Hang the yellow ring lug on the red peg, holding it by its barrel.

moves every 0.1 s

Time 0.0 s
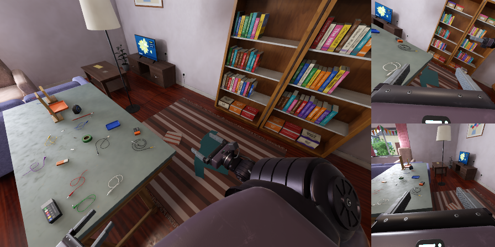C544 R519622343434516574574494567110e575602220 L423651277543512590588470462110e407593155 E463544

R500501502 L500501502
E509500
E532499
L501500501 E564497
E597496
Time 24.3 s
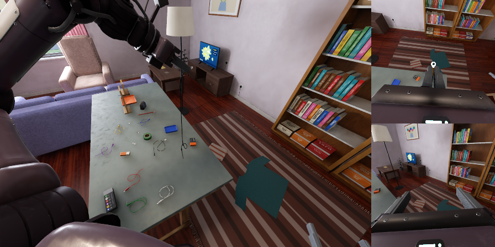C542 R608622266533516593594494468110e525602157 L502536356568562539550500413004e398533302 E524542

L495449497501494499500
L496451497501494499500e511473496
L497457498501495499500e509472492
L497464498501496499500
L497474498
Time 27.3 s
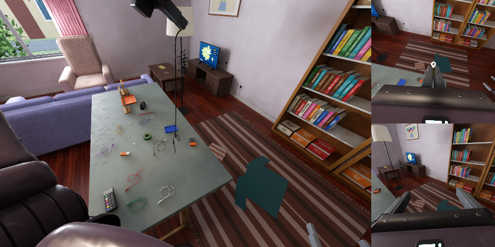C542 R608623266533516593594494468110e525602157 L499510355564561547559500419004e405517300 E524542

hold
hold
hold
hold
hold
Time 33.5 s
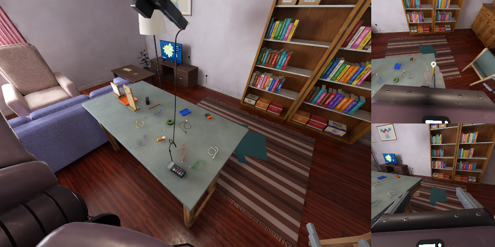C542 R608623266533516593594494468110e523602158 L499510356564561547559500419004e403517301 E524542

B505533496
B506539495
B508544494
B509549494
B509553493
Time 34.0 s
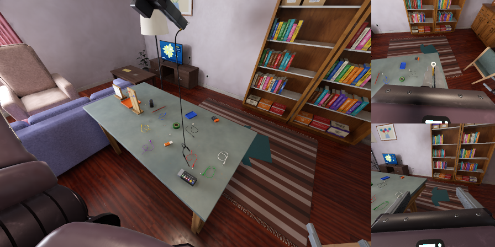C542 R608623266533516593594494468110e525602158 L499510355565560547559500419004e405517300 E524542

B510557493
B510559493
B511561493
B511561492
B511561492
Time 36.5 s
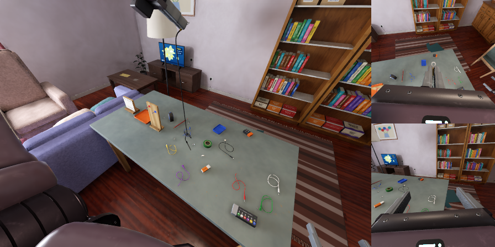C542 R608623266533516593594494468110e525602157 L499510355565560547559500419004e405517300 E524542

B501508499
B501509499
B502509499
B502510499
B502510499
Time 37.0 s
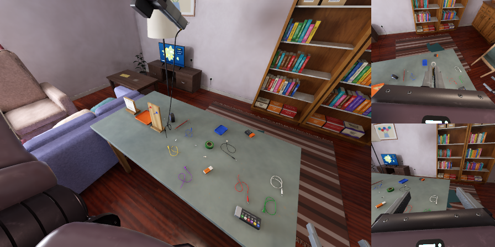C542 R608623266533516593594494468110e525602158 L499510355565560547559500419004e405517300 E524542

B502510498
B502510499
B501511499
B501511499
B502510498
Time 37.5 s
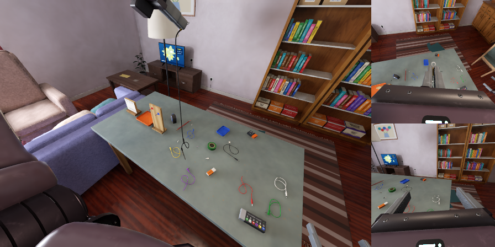C542 R608623266533516593594494468110e525602157 L499510355565560547559500419004e405517300 E524542

B502510499
B502510499
B502509499
B501508499
B501508499
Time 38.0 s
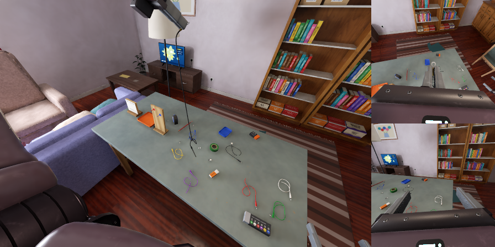C542 R608623266533516593594494468110e525602157 L499510355565560547559500419004e405517300 E524542

B501507499
B501506499
B501505499
B501505499
B501504500
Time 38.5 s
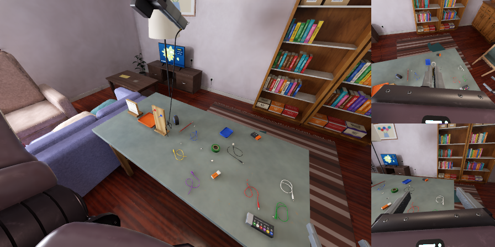C542 R608623266533516593594494468110e525602157 L499510355565560547559500419004e405517300 E524542

hold
B500501500
hold
hold
B500501500
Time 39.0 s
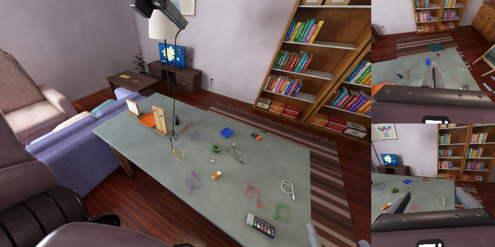C542 R608623266533516593594494468110e525602157 L499510355565560547559500419004e405517300 E524542

hold
B500501500
B500502500
hold
L500499498 B501502499
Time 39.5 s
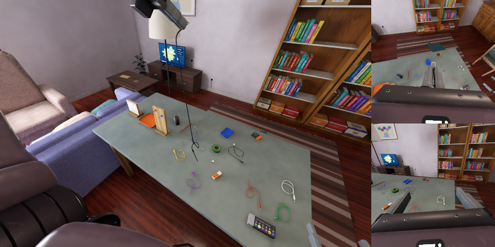C542 R608623266533516593594494468110e525602157 L499510355565560547559500419004e405517300 E524542

B501503499
B501503499
B500503500
B500504500
B501504500
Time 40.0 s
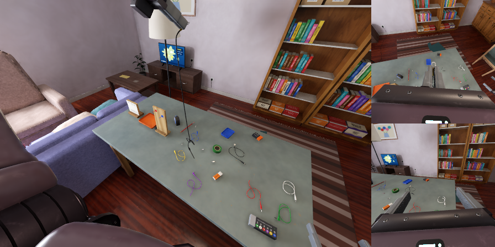C542 R608623266533516593594494468110e525602157 L499510355565560547559500419004e405517300 E524542

B501504499
B501504499
B501504499
B501505500
B500505500
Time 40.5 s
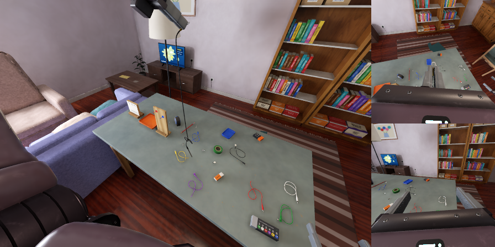C542 R608623266533516593594494468110e525602157 L499510355565560547559500419004e405517300 E524542

B500505499
B501505499
B501505500
B501505500
B501505499
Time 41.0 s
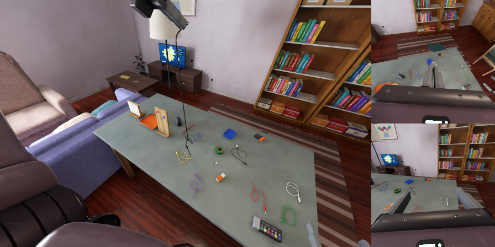C542 R608623266533516593594494468110e525602157 L499510355565560547559500419004e405517300 E524542

B501506499
B501506499
B501505499
B501505500
B501505500
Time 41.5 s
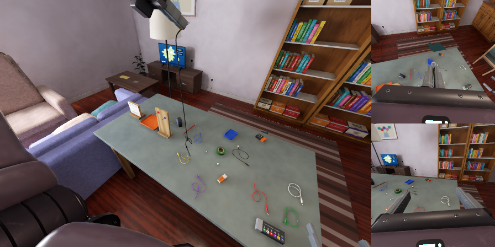C542 R608623266533516593594494468110e525602157 L499510355565560547559500419004e405517300 E524542

B501505499
B501505499
B501505499
B501505500
B500504500
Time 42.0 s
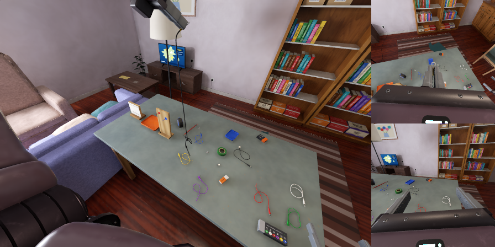C542 R608623266533516593594494468110e525602157 L499510355565560547559500419004e405517300 E524542

B500504499
B501504499
B501504500
B501504500
B500503499
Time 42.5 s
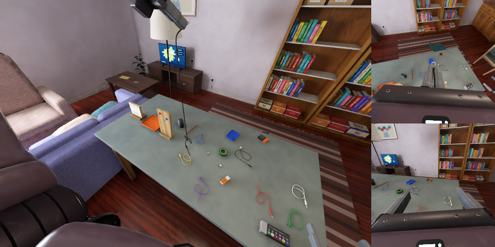C542 R608623266533516593594494468110e525602157 L499510355565560547559500419004e405517300 E524542

B500503499
B500503500
hold
B501502500
hold
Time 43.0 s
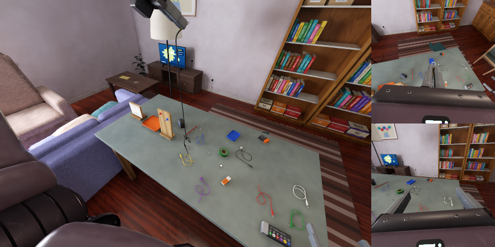C542 R608623266533516593594494468110e525602158 L499510355565560547559500419004e405517300 E524542

hold
B500501500
hold
hold
B501505499
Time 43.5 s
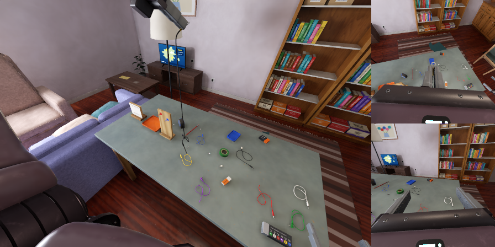C542 R608623266533516593594494468110e525602157 L499510355565560547559500419004e405517300 E524542

B502513498
B504523497
B505532496
B507541495
B508547494
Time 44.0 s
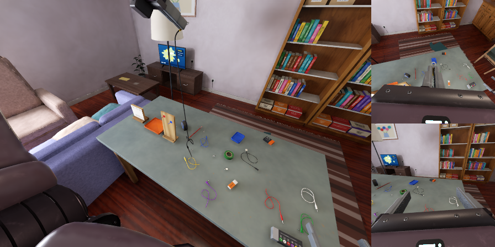C542 R608623266533516593595494468110e524602158 L499510356564560547559500419004e403517301 E524542

B509552494
B510555493
B510558493
B510558493
B510557493
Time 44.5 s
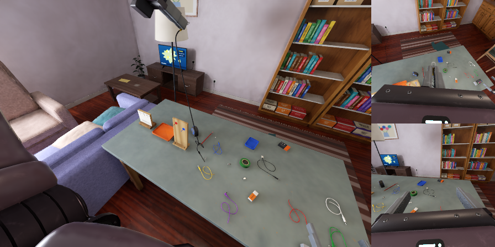C542 R608623266533516593594494468110e525602157 L499510355565560547559500419004e405517300 E524542

B510554493
B509550494
B508545494
B506538495
B505530496
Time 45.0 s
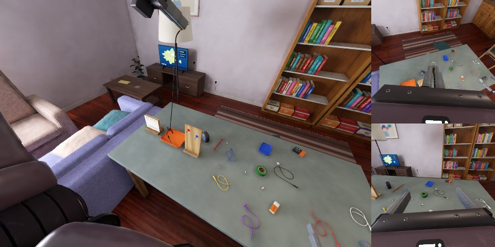C542 R609622265533516593594494468110e526602157 L500510355565560547559500419004e406517299 E524542

B504521498
B502511499
hold
hold
hold
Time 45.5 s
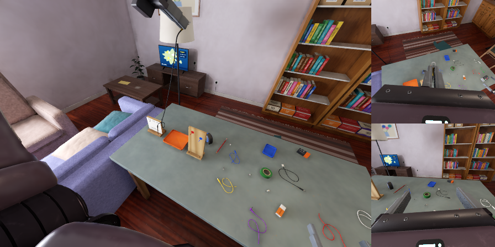C542 R609623266533516593594494468110e525602157 L500510355565560547559500419004e405517300 E524542

hold
hold
hold
hold
hold
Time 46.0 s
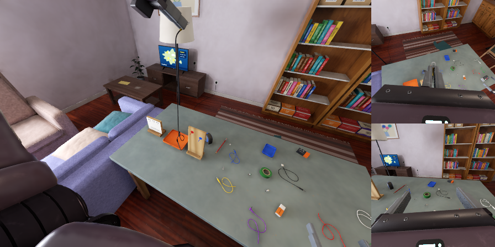C542 R609623266533516593594494468110e525602157 L499510355565560547559500419004e405517300 E524542

hold
hold
hold
hold
hold
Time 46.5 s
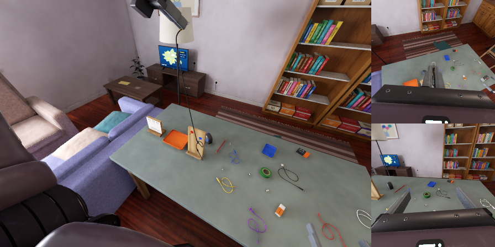C542 R608623266533516593594494468110e525602157 L499510355565560547559500419004e405517300 E524542

hold
hold
hold
hold
hold
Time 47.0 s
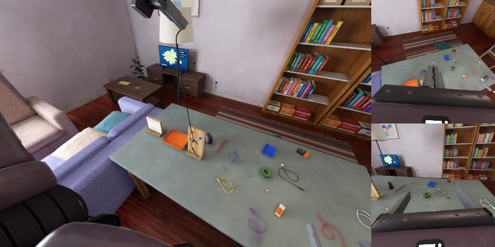C542 R608623266533516593594494468110e525602157 L499510355565560547559500419004e405517300 E524542

hold
hold
hold
hold
hold
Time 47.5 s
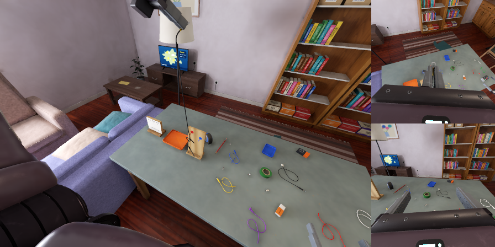C542 R608623266533516593594494468110e525602157 L499510355565560547559500419004e405517300 E524542

hold
hold
hold
hold
hold
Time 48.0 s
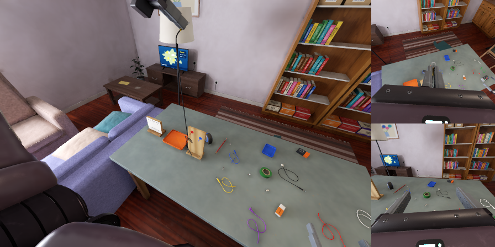C542 R608623266533516593594494468110e525602157 L499510355565560547559500419004e405517300 E524542

hold
hold
hold
hold
hold
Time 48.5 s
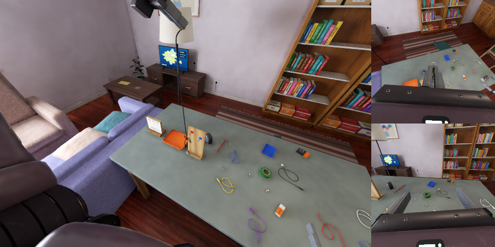C542 R608623266533516593594494468110e525602157 L499510355565560547559500419004e405517300 E524542

hold
hold
hold
hold
hold
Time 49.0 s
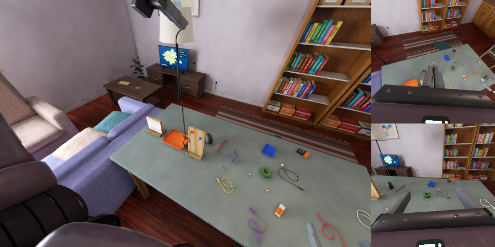C542 R608623266533516593594494468110e525602157 L499510355565560547559500419004e405517300 E524542

hold
hold
hold
hold
hold
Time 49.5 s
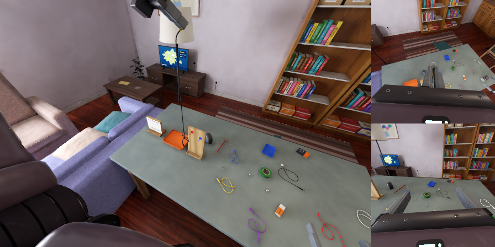C542 R608623266533516593594494468110e525602157 L499510355565560547559500419004e405517300 E524542

hold
hold
hold
hold
L500506499
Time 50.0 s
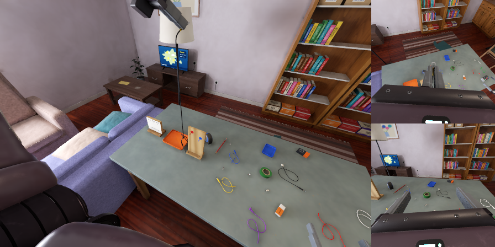C542 R608623266533516593594494468110e525602157 L499510355565560547559500419004e405517300 E524542

L499515501501498499500
L498527502502497497500
L497537503502496497500
L497544503503496497500
L498549503503496496500
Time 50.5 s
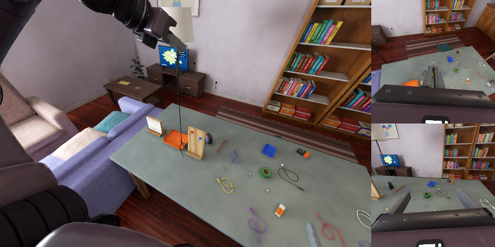C542 R608623266533516593594494468110e525602157 L499527357564556553563500423004e397529300 E524542

L498551502503495496500
L498551501503495497500
L499549501503495497500
L500548501503495496500
L500545500504496497500
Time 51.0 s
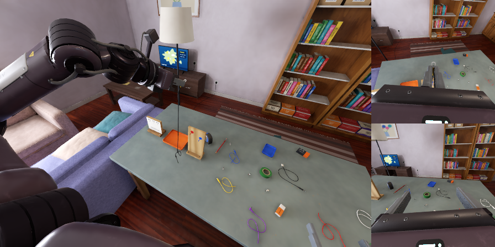C542 R608623266533516593594494468110e525602157 L498555359562548562571500429004e388546295 E524542

L499543500504496497500
L500542500503496497500
L500541500503496497500
L500540500503496498500
L500540499503496498500
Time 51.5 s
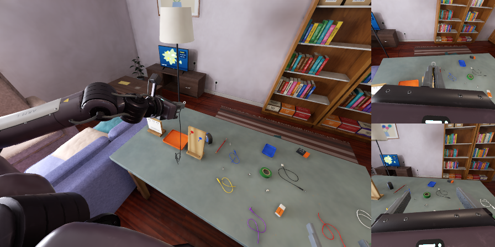C542 R609623266533516593594494468110e525602157 L497578360559541569576500435004e384554288 E524542

L501540499503497497500
L501540500503496497500
L500539500503496497500
L501539500504496497500
L501539500504496498500
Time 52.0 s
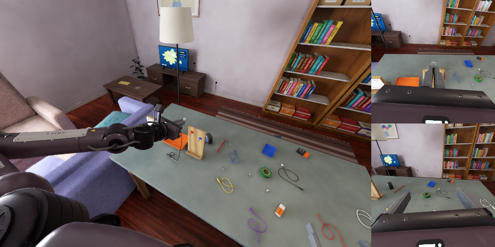C542 R609623266533516593594494468110e525602158 L498601361556535575580500441004e386556291 E524542

L500539500504496498500
L501539501504496497500e521515529
L501539501504496497500e524521529
L502539501503495498500e526526526
L502538501504495498500e527530522
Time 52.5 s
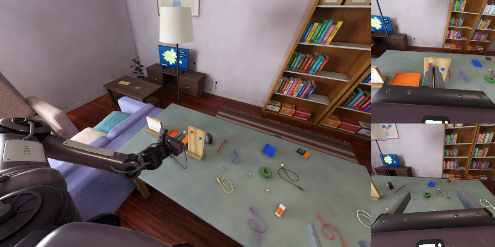C542 R609623266533516593594494468110e525602157 L498624362551528581585500447004e397565305 E524542

L502534501504496498500e524529516
L502529501503497498500
L502520501
L502512500501498499500
L501505499
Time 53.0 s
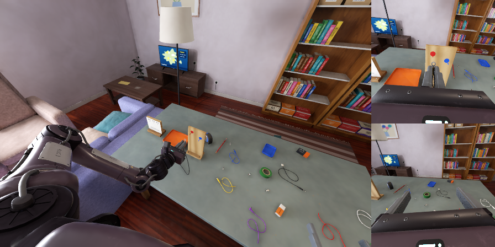C542 R608622266533516593594494468110e525602157 L499638363547523585587500451004e407577310 E524542

L500501499
hold
L500499499
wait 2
L500499500
hold
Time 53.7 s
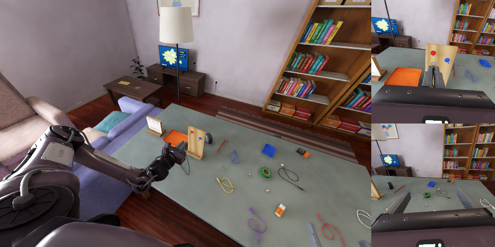C542 R608623266533516593594494468110e525602157 L499638363547523585588500452004e407577311 E524542

L500499500
hold
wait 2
L501499499502500499500
L501499500505500498500
L502500503508500496500
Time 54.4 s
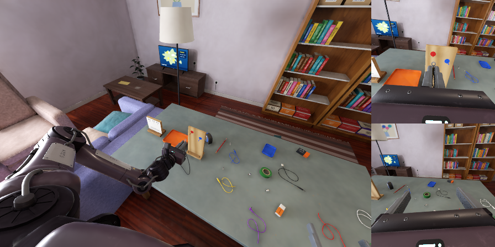C542 R608623266533516593594494468110e525602157 L499638364547519586588500452004e408579311 E524542

L503501505511501494500
L503501506513501493500e515526497
L503501506514500492500e516531493
L503501506514500492500e517532491
L504501506514500492500e518530490
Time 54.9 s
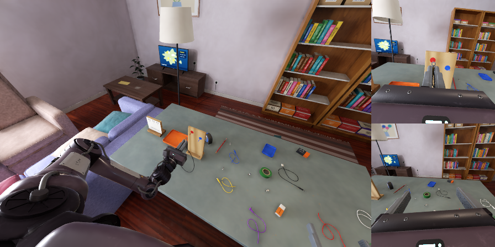C542 R608623266533516593594494468110e525602157 L501639367549492587587500451004e416592309 E524542

L504501506513500493500e517527489
L504501505511500494500e516524489
L503500505509500495500e515521490
L503500505508500496500e514517490
L503500506506500497500e513514492
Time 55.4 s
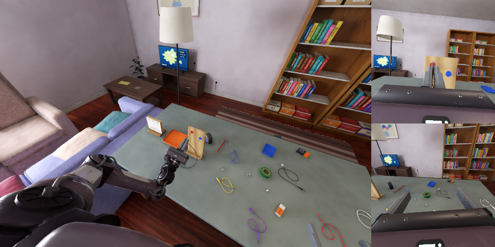C542 R608623266533516593594494468110e525602157 L503640371547470583587501450004e425605303 E524542

L504501506504500497500e512511494
L503501505e508507496
L502500503e503503497
L501500501e501501498
hold
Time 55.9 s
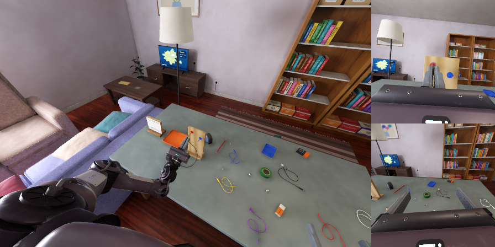C542 R608623266533516593594494468110e525602157 L504641374547466582587500450004e429609301 E524542

hold
hold
hold
hold
L501499502
L502500505e502503498
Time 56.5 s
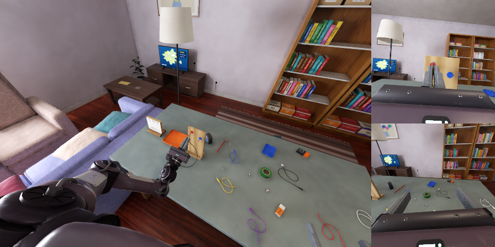C542 R608623266533516593594494468110e525602157 L504641374547466582587500450004e429609301 E524542

L504501506e503505496
L504501505e504504497
L504500505e504503498
L503501505e504504497
L504501506e506504497
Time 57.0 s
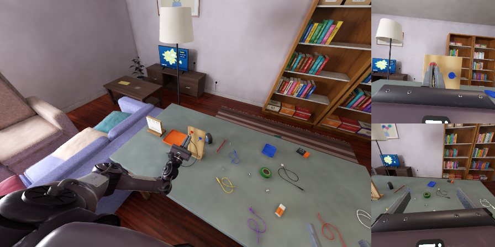C542 R608623266533516593594494468110e525602157 L506642378547466582587500450004e431611299 E524542

L505501508e507504498
L505501507e507504498
L503501505e505503498
L501500503e503502498
hold
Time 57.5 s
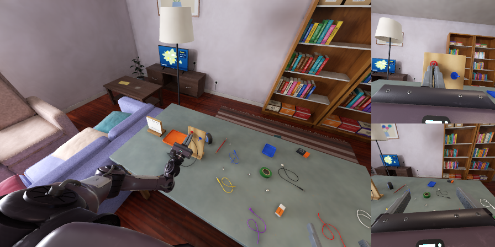C542 R608623266533516593594494468110e525602157 L508642382547466582587500450004e434613298 E524542

L500499498
hold
L500499499500500500522
hold
hold
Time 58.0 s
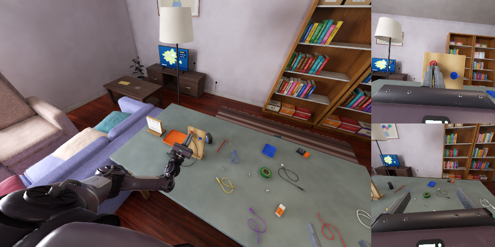C542 R608623266533516593594494468110e525602157 L509642382547466582587500450009e434613298 E524542

hold
hold
hold
L499499498
L497499495
